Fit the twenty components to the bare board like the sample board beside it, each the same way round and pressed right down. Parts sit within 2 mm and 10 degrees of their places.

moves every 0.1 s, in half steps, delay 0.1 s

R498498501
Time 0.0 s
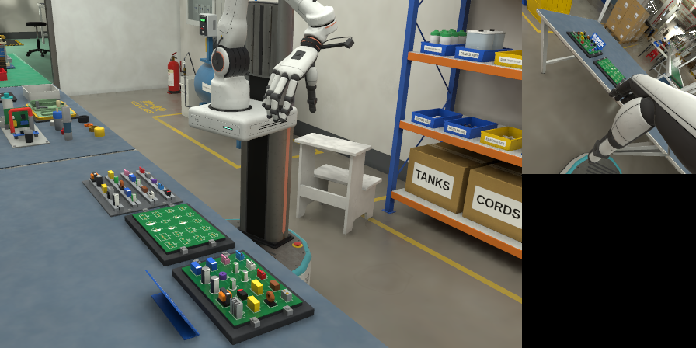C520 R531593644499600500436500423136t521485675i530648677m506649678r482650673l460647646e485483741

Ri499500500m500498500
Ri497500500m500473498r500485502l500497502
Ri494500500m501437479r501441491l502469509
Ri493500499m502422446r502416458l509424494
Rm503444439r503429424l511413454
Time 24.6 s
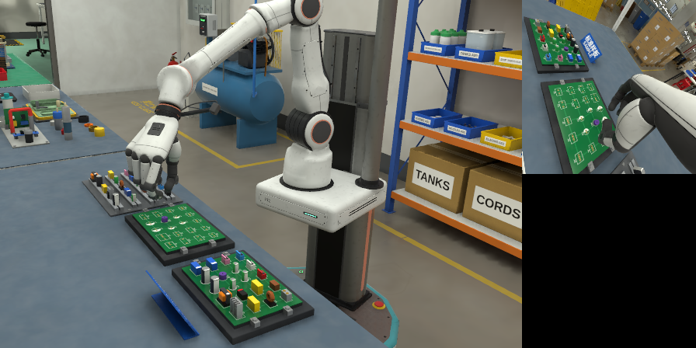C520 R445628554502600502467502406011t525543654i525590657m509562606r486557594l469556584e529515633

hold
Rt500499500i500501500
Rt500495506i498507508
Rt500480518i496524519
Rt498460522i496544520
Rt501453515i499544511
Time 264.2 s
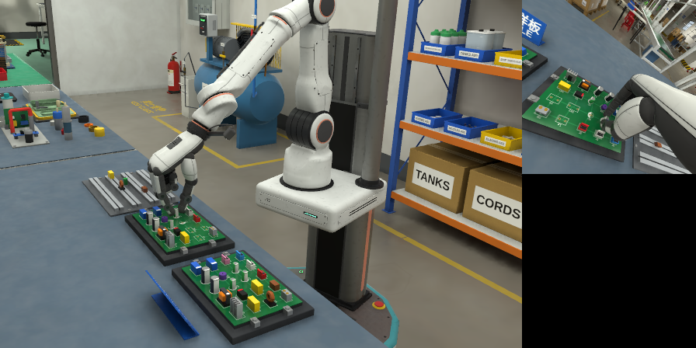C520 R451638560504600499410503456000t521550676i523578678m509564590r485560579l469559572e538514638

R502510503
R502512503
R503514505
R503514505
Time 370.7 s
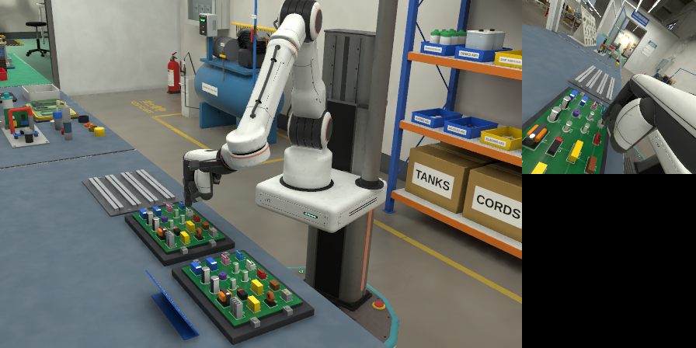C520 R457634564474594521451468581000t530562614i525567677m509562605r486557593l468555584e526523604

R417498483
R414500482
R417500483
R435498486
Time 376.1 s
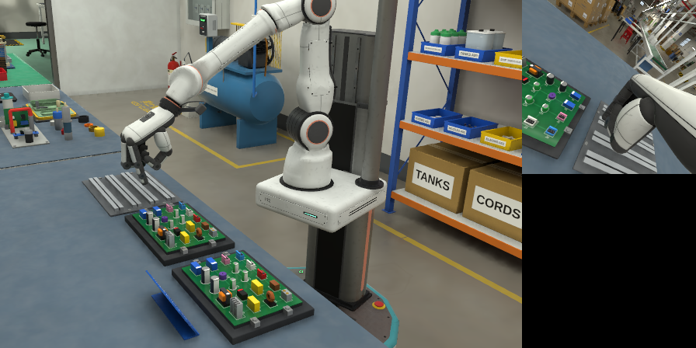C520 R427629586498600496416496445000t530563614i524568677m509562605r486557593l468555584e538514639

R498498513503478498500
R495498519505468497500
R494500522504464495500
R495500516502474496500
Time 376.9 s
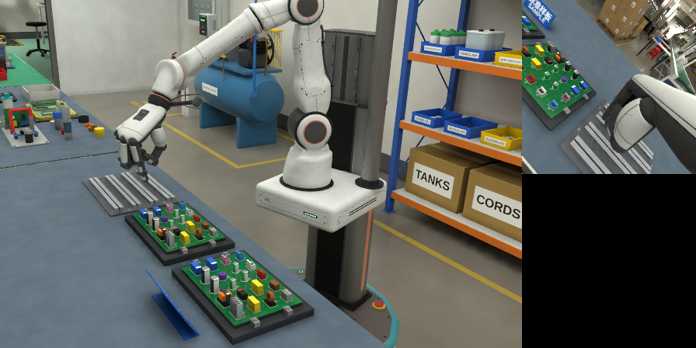C520 R425629591502600500435501424000t530563614i524568677m509562605r486557593l468555584e531515638

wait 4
R503500501500498500500
hold
hold
R502498499
Rt500501505i499507502m500500502r500500501
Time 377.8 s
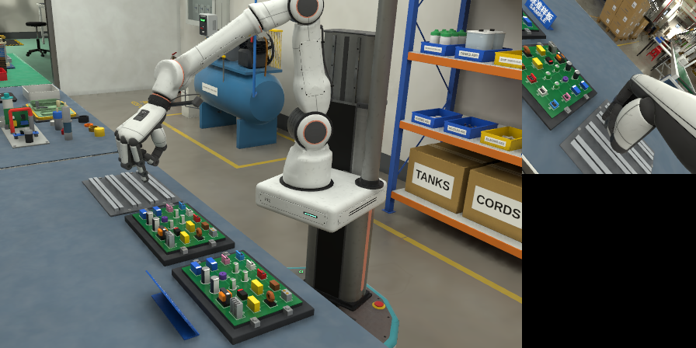C520 R426629591502600500436501423000t530563614i524568677m509562605r486557593l468555584e531515638

Rt499496529i499530506m499502521r500498511l501498503
Rt495469556i500557505m497526554r499502540l501497528
Rt493437555i502565499m497560566r497543572l497521560
Rt494432532i506548495m498573547r495581566l492572562
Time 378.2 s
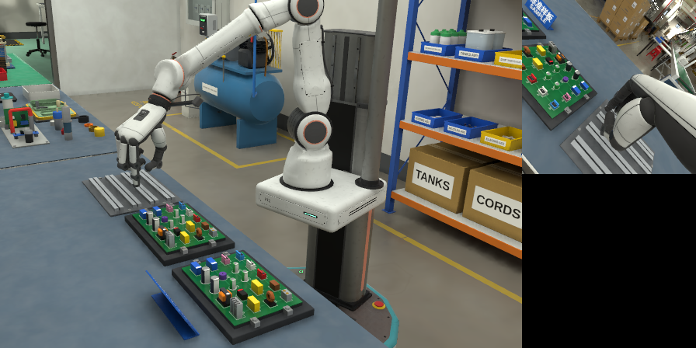C520 R426629591502600500436501423048t525535669i524622683m506585660r485561638l469552616e531515638

Rt497451506i506526494m500555518r498581536l489588533
Rt499478497i504511497m500529501r500553506l495567501
Rt499491498m500516500r501523498l500527492
Rr500510498l502508497
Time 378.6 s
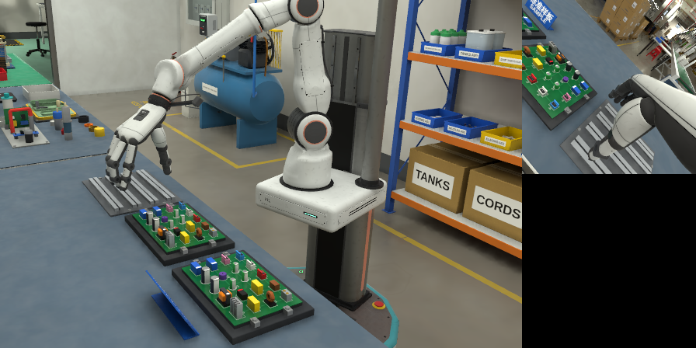C520 R426629591502600500436501423136t522485675i530647678m505644677r483646674l460642648e531515638

Rl501503499
Rl500502499
Rl500503499
hold
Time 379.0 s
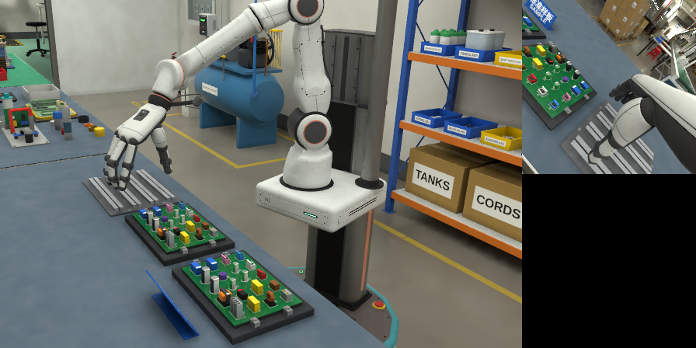C520 R426629591502600500436501423136t521484675i530648677m505649678r482650672l461644648e531515638

hold
hold
hold
Rl500499501
hold
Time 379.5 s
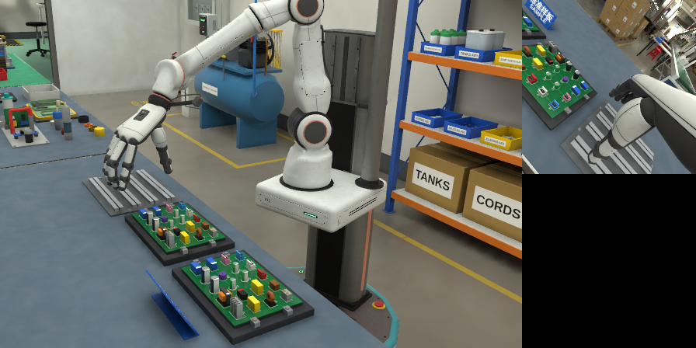C520 R426629591502600500436501423136t521484675i530648677m505649678r482650672l460647646e531515638

Rl499500500
Rl500501500
hold
hold
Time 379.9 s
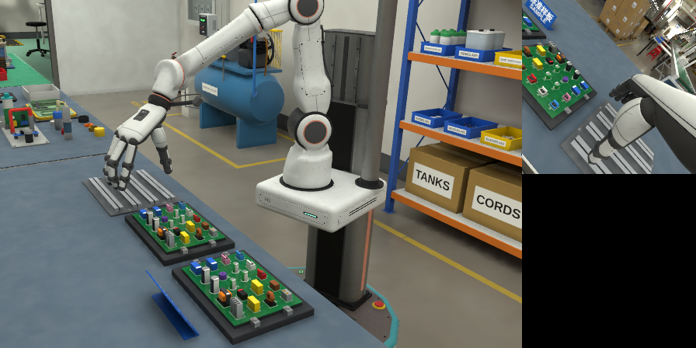C520 R426629591502600500436501423136t521484675i530648677m505649678r482650672l460646646e531515638

done
